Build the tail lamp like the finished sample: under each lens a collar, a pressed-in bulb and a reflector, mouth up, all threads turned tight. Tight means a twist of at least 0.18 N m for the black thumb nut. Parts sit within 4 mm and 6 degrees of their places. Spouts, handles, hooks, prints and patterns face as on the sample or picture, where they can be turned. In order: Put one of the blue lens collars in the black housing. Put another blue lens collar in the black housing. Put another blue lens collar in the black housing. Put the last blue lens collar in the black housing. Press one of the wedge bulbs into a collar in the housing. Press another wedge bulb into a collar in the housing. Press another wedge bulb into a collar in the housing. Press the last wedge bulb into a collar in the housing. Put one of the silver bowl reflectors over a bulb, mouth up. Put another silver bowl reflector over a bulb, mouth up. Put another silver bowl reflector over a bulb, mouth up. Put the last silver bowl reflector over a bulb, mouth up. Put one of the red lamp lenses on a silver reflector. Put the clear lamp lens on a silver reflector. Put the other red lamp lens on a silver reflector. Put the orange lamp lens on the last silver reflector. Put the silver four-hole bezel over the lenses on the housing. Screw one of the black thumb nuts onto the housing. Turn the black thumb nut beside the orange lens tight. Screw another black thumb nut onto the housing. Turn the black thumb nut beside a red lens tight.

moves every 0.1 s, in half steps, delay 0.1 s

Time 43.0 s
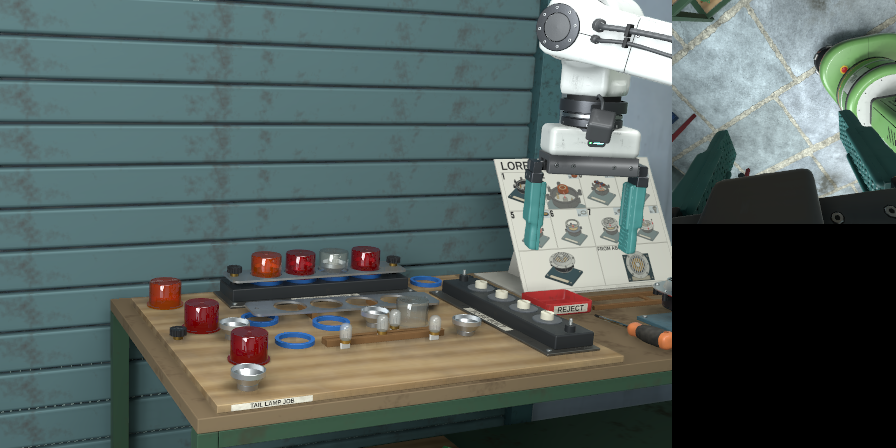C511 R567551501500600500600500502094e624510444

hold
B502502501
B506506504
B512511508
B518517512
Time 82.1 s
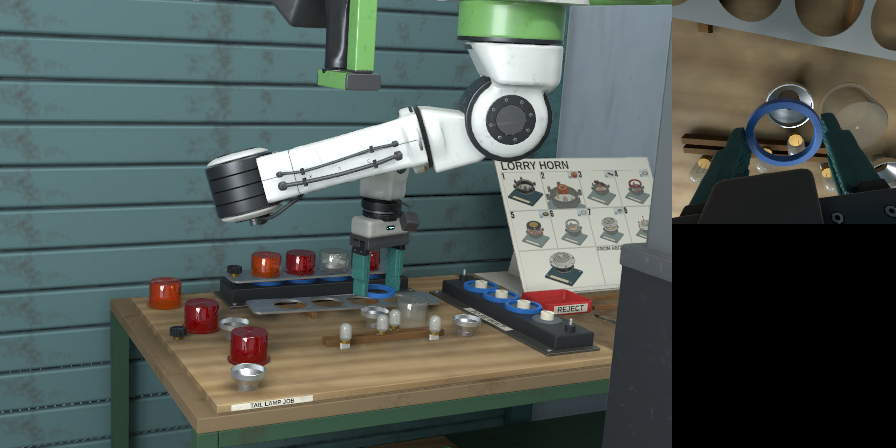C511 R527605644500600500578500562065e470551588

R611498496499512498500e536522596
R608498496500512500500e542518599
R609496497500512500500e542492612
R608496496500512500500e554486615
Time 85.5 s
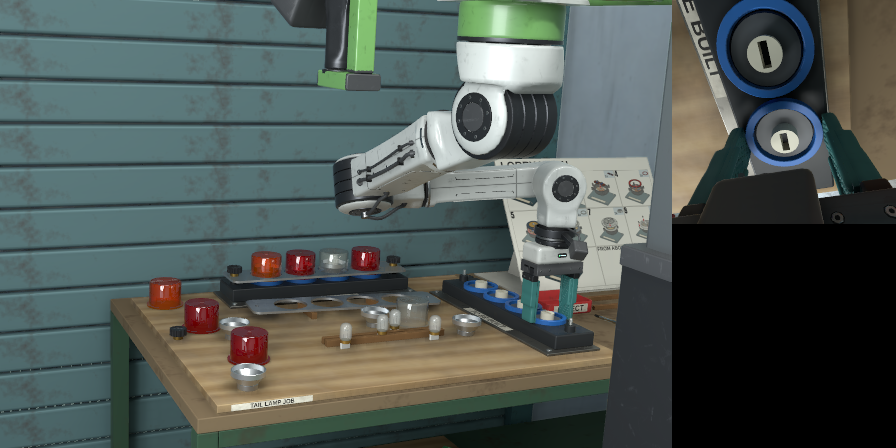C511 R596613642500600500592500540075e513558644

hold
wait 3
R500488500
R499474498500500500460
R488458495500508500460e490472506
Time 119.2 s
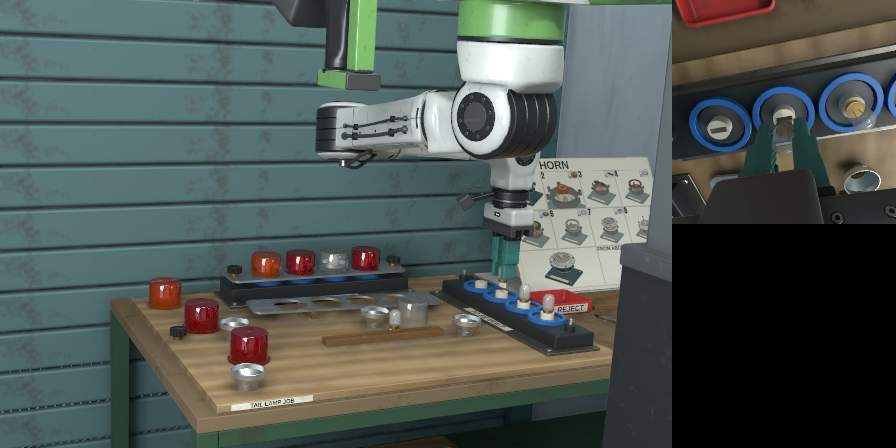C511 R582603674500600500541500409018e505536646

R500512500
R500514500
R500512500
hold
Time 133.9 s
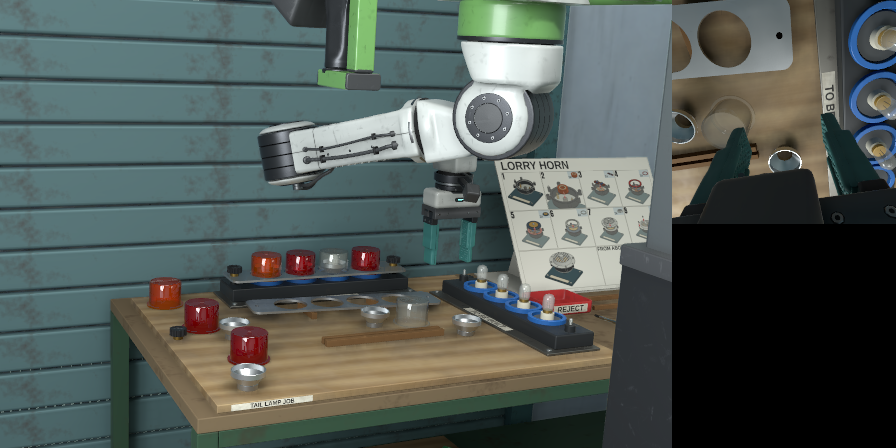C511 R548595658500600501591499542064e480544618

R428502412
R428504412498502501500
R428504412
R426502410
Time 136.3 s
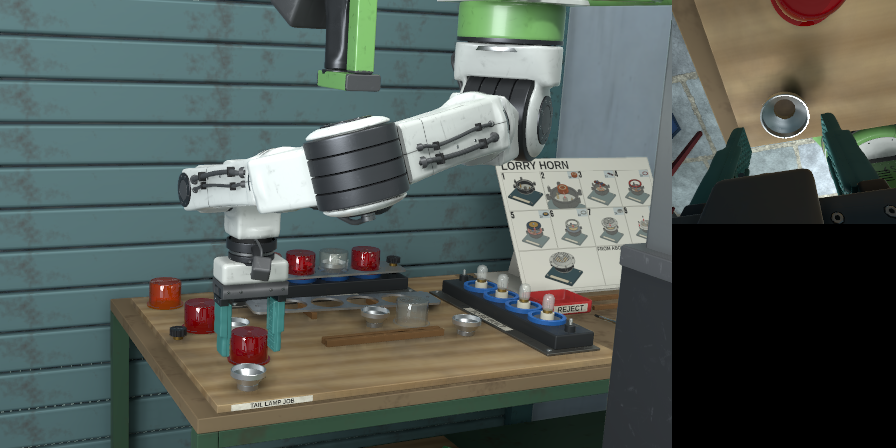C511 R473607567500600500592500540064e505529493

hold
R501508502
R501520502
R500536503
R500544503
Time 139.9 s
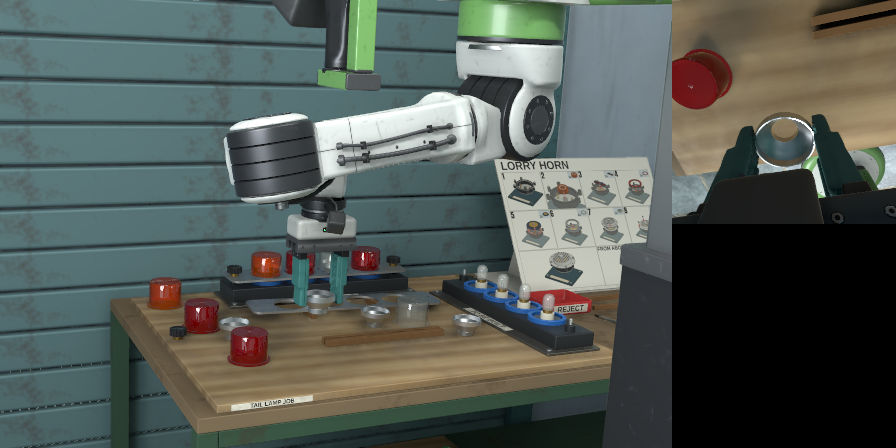C511 R500596600500600500592500540049e478532521

R569496581
R569496581
R568496584
R568496584
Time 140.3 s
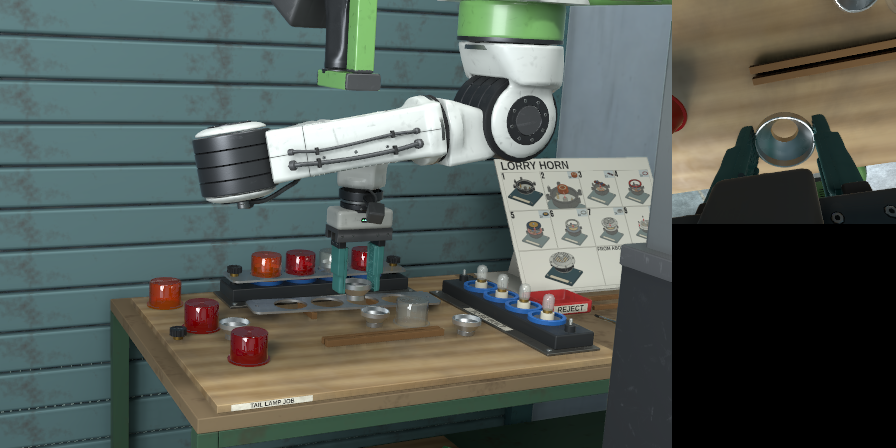C511 R515596618500600500592500540049e467538551

R568496584e486516651
R568496584e500514649
R570496582e512512644
R569496581e524510636
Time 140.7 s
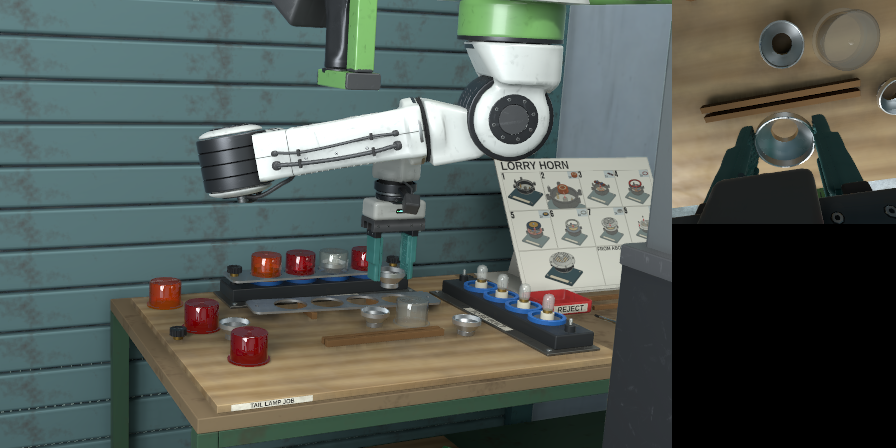C511 R530595636500600500591500540049e467541583

R570496582e531506630
R570496582
R568496584
R567496582
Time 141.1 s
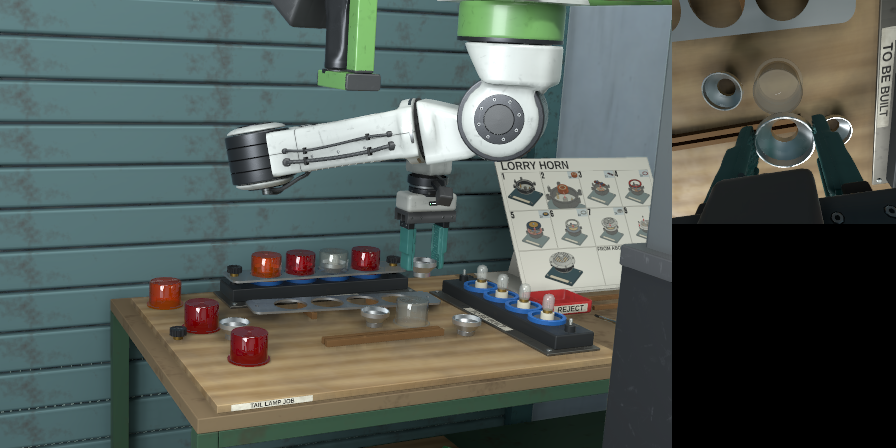C511 R545594654500600500592500540049e475543610

R567496582e557494599
R569496581e559490592
R567494582e564492585
R567494582e566492578
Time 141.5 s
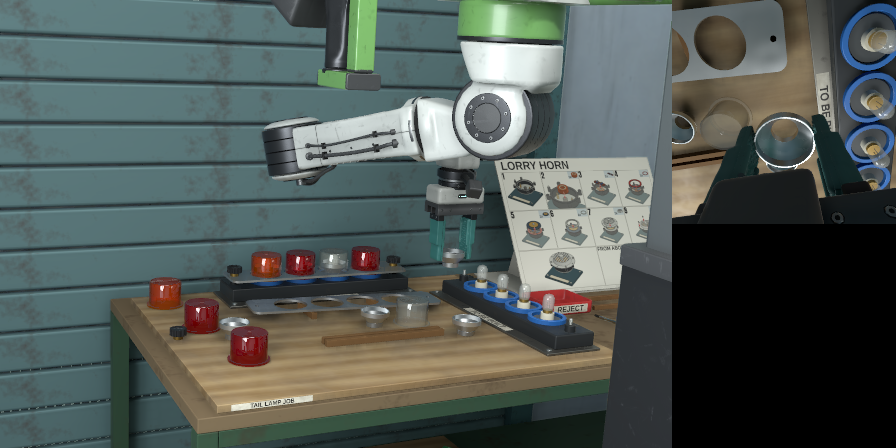C511 R559593671500600500592500540049e488541630

R566496581e568490571
R562502573
R553508563
R534512542
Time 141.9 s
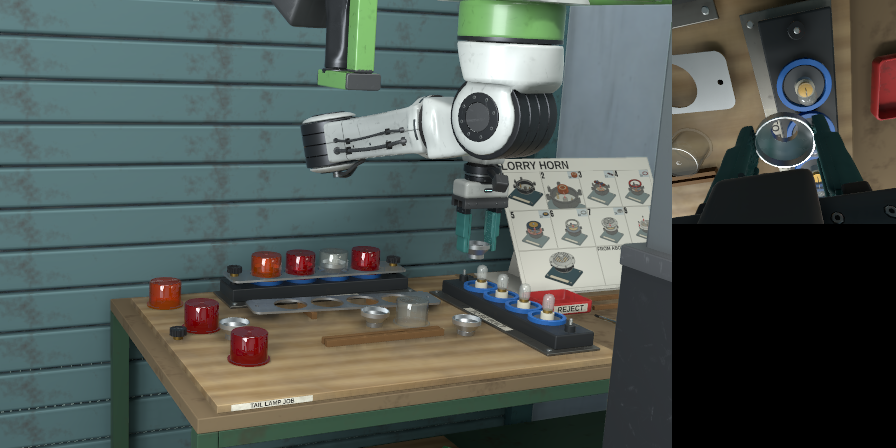C511 R573594687500600500592500540049e503540644

R517516522
hold
R501504502
hold
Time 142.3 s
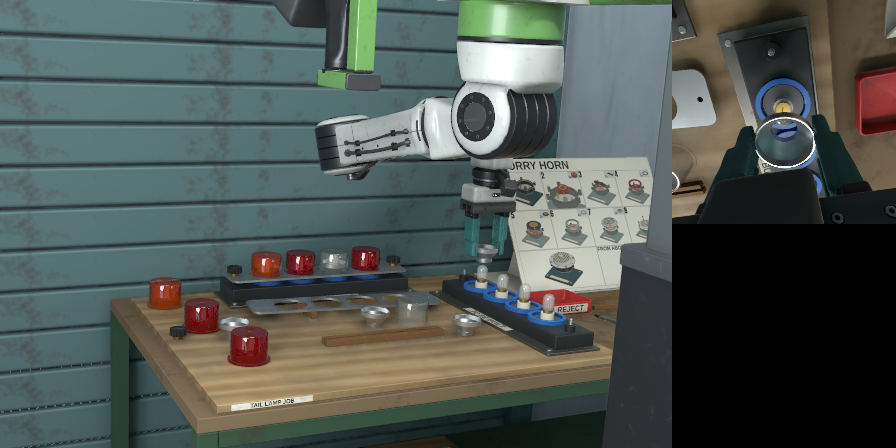C511 R575596690500600500592500540049e505541645

hold
R497506500
R497516500
R500528500
R500536500
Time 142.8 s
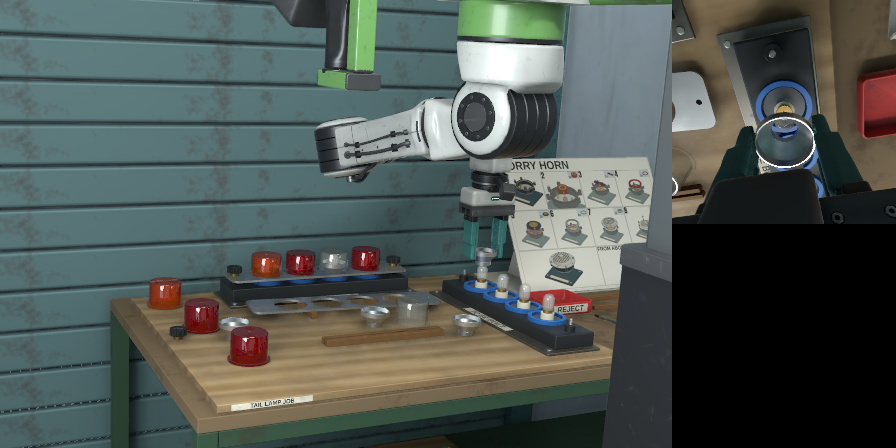C511 R575599690500600500592500540049e505543645

R500538500e503514497
R500532500
R500522500
R502514499
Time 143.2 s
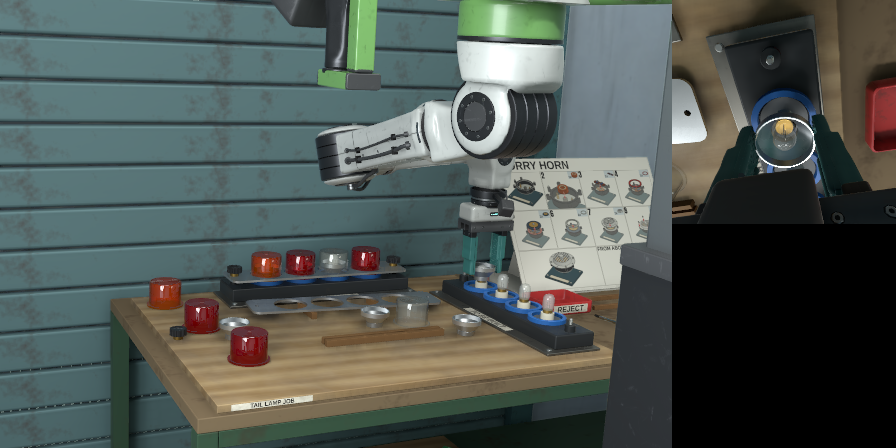C511 R575606690500600500592500540049e506546644

hold
hold
hold
R500502500
R500506500
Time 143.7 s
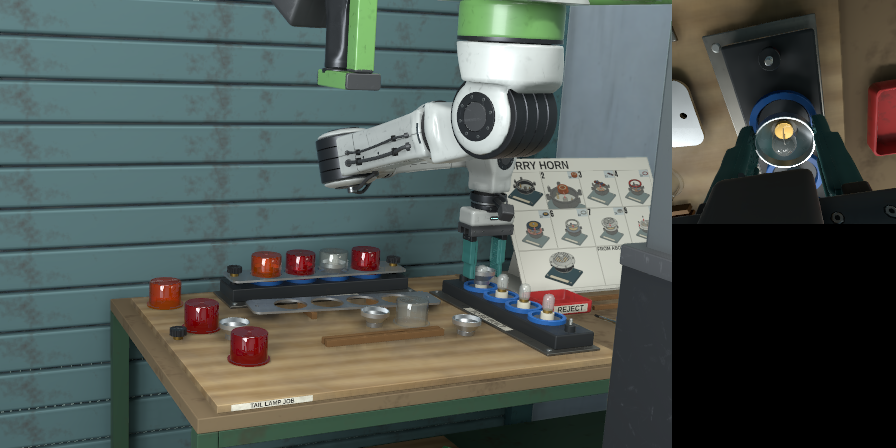C511 R575607690500600500592500540049e506547644

R500510500
R500508500
R500506500
hold
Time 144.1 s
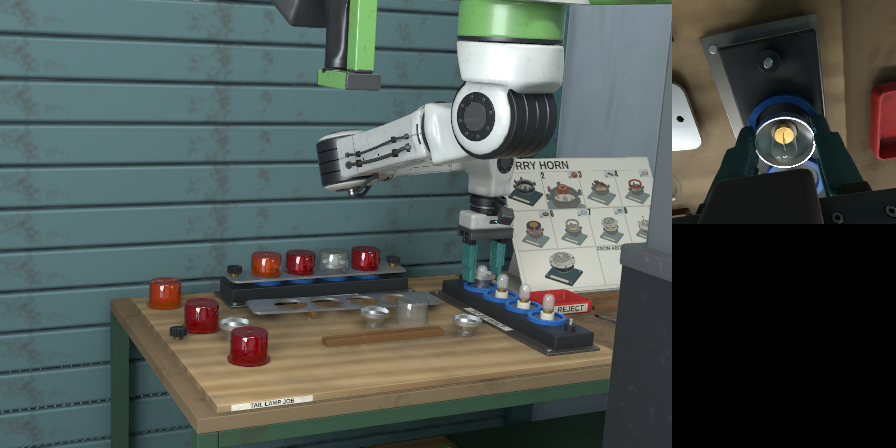C511 R575609690500600500592500540049e506548644

R500500500
hold
R500500500500500500512
hold
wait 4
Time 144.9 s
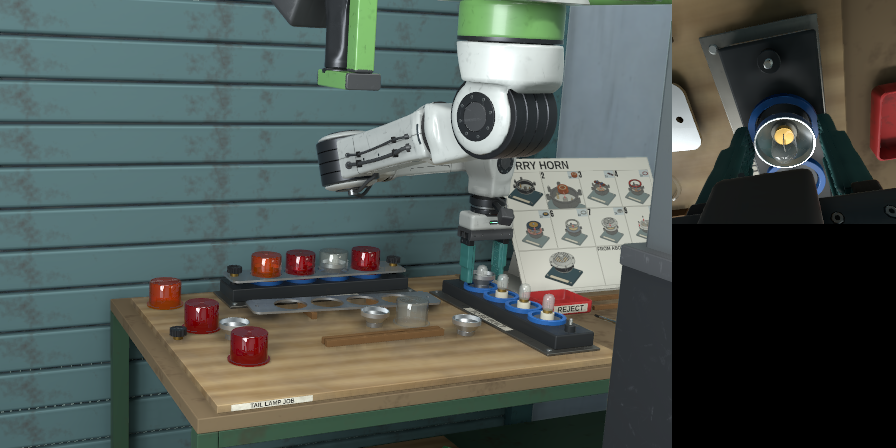C511 R575609690500600500592500540061e506548644

hold
hold
R500486500
R499468498
R495444497
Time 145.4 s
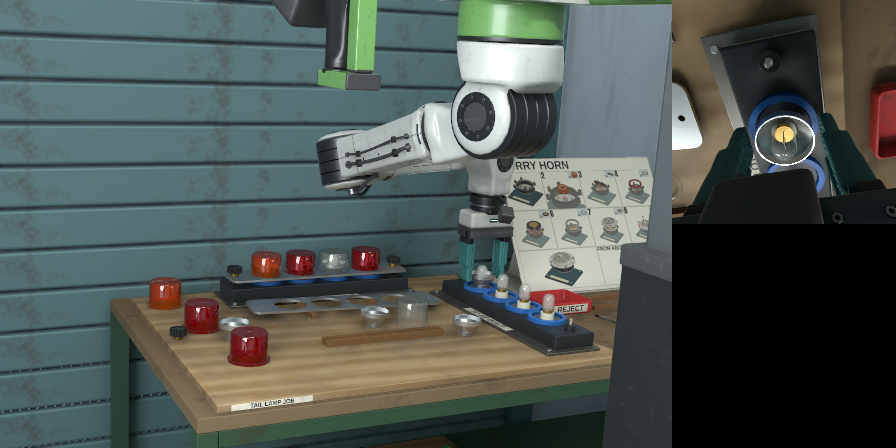C511 R575606690500600500592500540061e506547644

R485428489500500500503e480460499
R454444472e455468476
R422470451e428486446
R405490440e418500425
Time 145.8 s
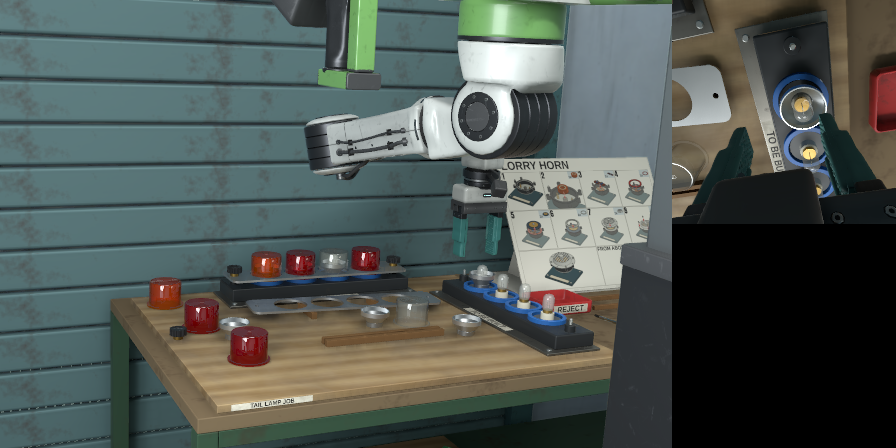C511 R565595684500600501592500540061e496541638

R402498440e422502417
R403504441e428504412
R405504440e434504407
R405502440e438500403
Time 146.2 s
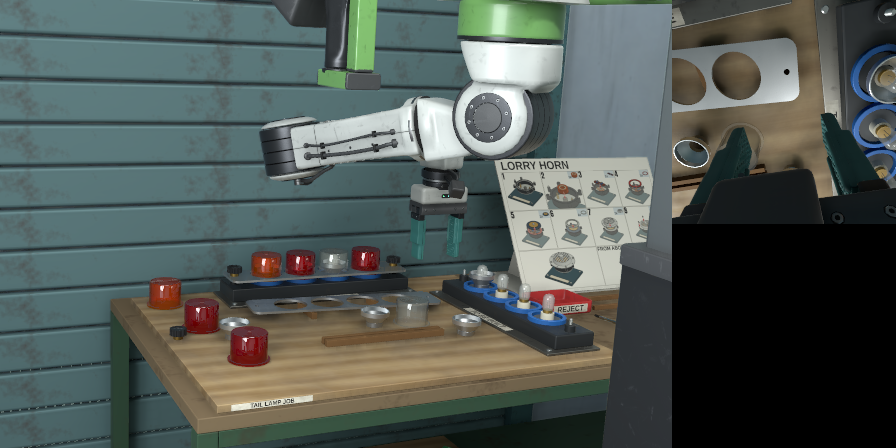C511 R544595672500600501592499540064e480542619

R403502441e446496399
R403502441e453496395
R405502440e460496391
R406504442e467492393
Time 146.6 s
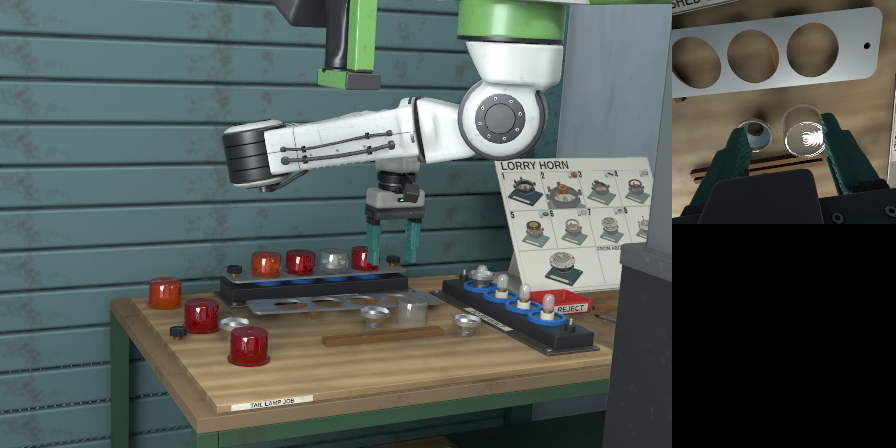C511 R521596657500600501592500540064e469541596

R404502443e474490392
R403502441e483490393
R405502440e490488394
R405502440e497486399
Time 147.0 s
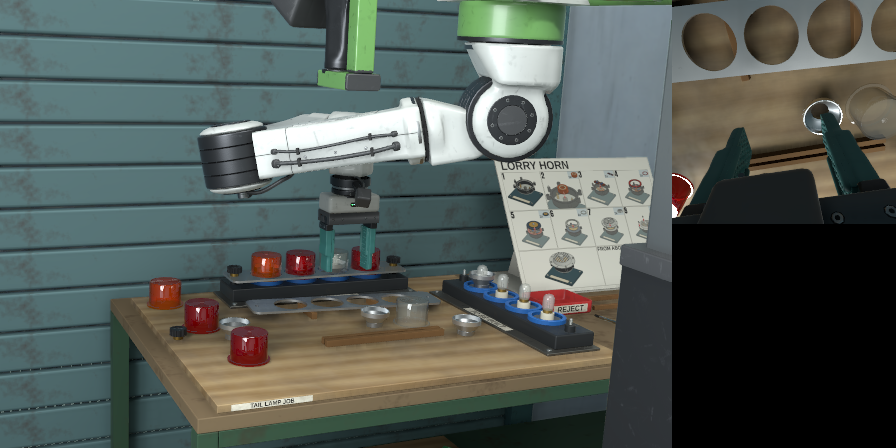C511 R503597646500600500592500540064e465539573

R404502443
R403502441
R405504440
R405504440e513486424
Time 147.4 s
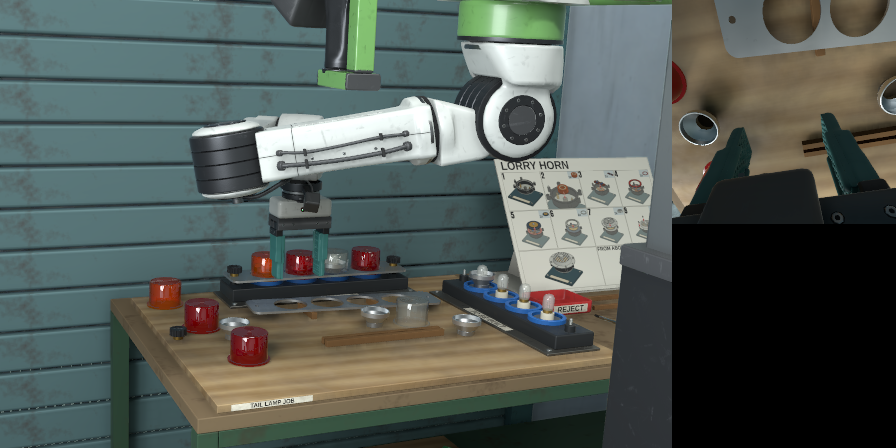C511 R482597634500600500592499540064e467538552

R407510443
R418524449
R436540460
R460542476
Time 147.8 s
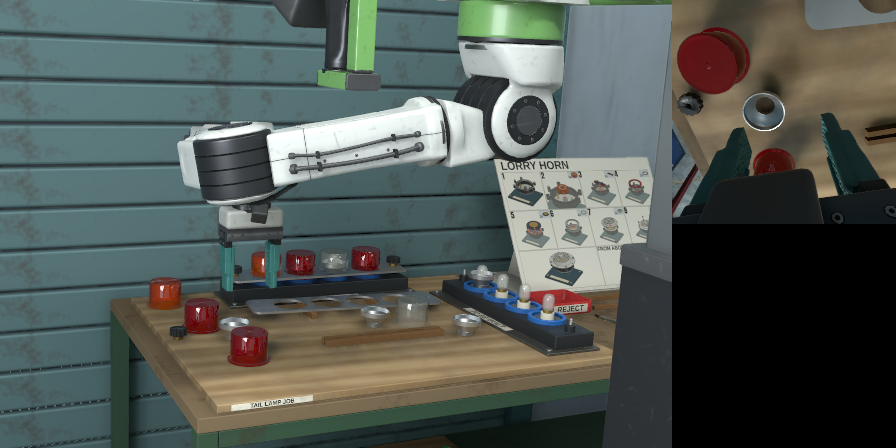C511 R465602623501600500592499540064e470538541

R484532490
R497518500
hold
R500500500
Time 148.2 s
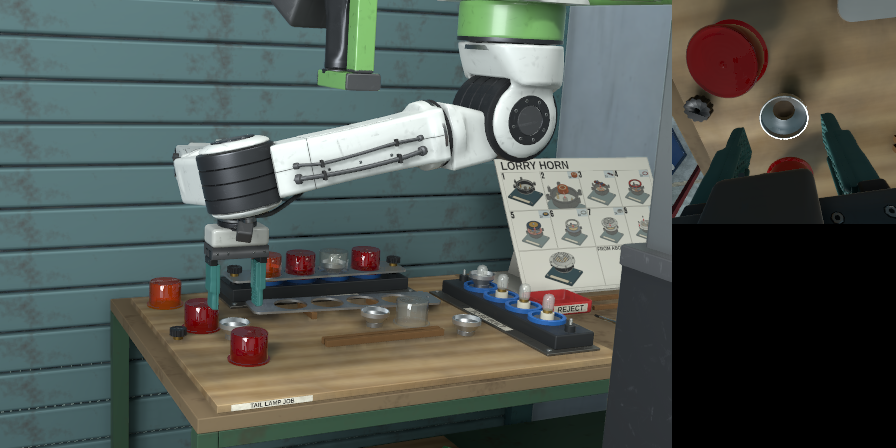C511 R462607622500600500592500540064e471541540

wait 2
R500508500
R501520502
R501534502e501512504
R503544500
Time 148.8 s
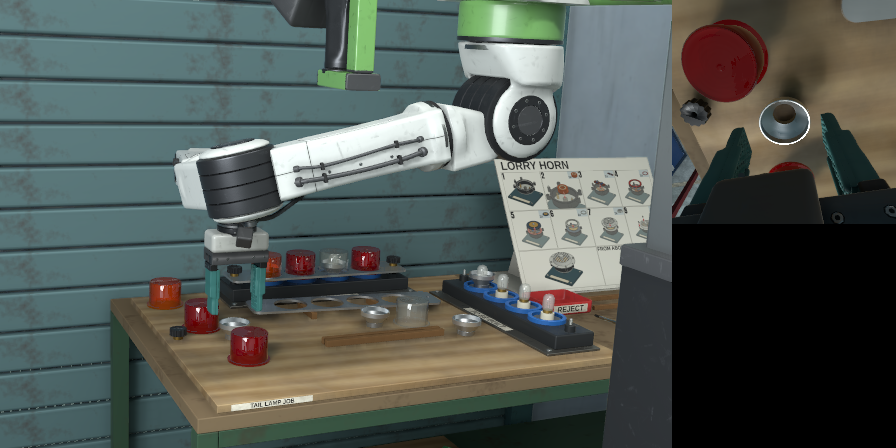C511 R462611622500600500592500540064e471543540

R502538499
R500526500
R500512500
hold
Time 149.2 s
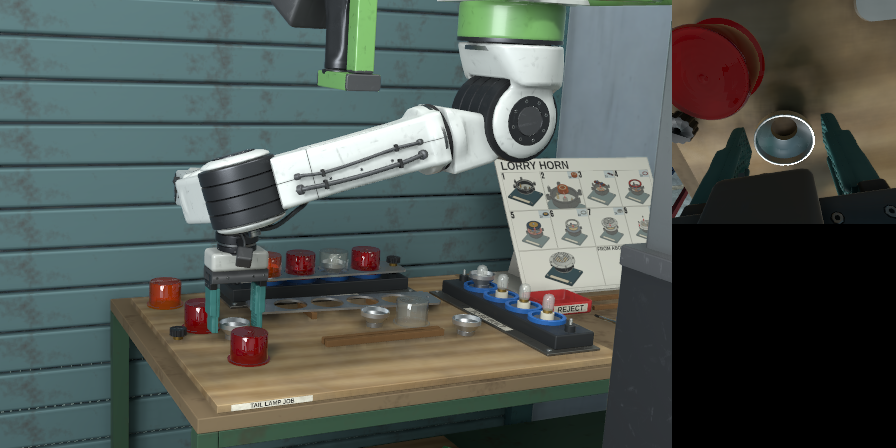C511 R463617622500600500592500540064e472546541

hold
R500498500500500500481
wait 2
R500500500
hold
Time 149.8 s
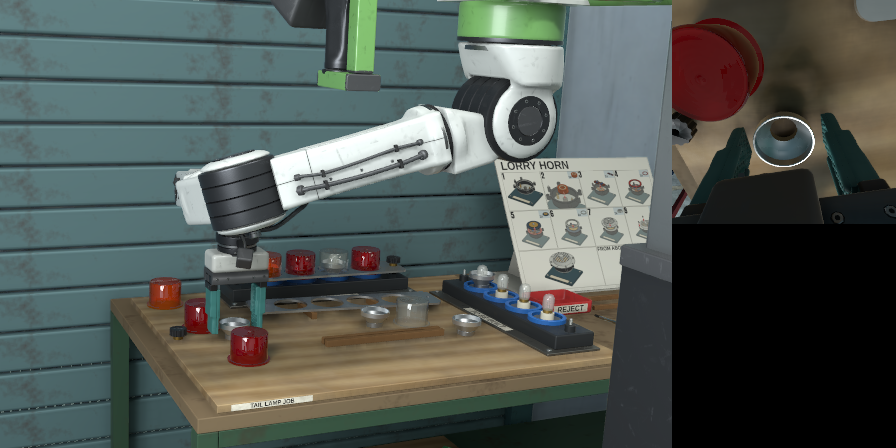C511 R463617622500600500592500540057e472546541

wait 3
R500500500500500500495
hold
hold
R500486500
R501470502
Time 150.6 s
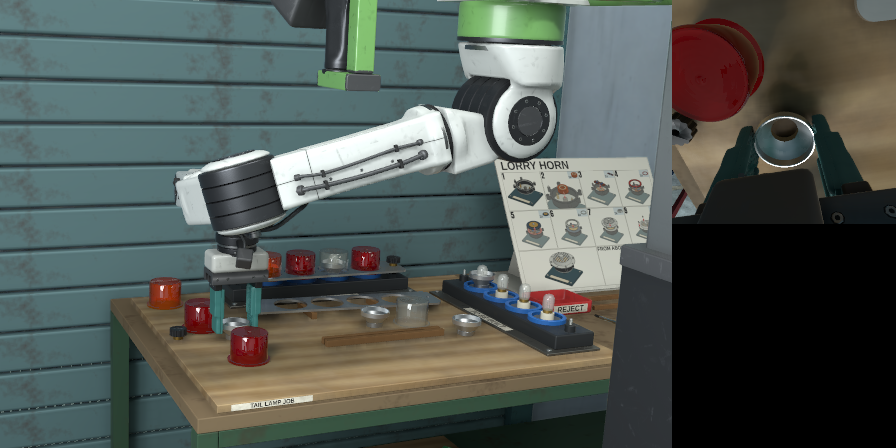C511 R463617622500600500592500540049e471545541

R507444502
R519424507
R543422518e486458515
R569434530e484466530
